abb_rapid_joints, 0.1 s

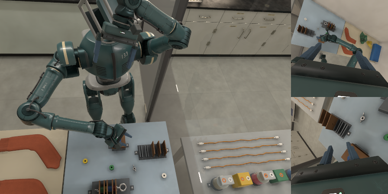R joints 86 37 -101 106 -88 40 34, 454 -8 150, 12 61 -79, 54 -71 -46, 44. L joints 138 9 -64 74 -70 103 78, 343 -48 654, 43 -35 -83, -13 -93 33, 110. Torso joints 478. Base. Camera 805 -149 1153, -49 27 -83, 32 94 12
T_ROB_R: MoveAbsJ [85.7,37.3,-101.0,105.6,-88.2,40.3,34.3], vmax, fine, tool0;
T_ROB_R: g_MoveTo 43.7;
T_ROB_L: MoveAbsJ [138.1,9.0,-64.0,73.5,-69.9,102.7,77.9], vmax, fine, tool0;
T_ROB_L: g_MoveTo 110.0;
Set_torso [477.5];
Set_base [0.0,0.0,0.0];

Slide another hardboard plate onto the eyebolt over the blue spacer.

T_ROB_R: MoveAbsJ [86.6,32.2,-100.1,100.6,-86.4,42.4,59.3], vmax, fine, tool0;
Set_base [-0.1,-0.1,0.0];
